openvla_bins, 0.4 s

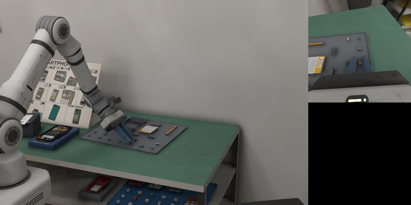R -99 147 1820, 66 74 -11, -45 29 -84, 19. Base. Camera 1539, -1 -95 -31

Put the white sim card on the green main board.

128 129 128 128 128 128 25 128 128 128
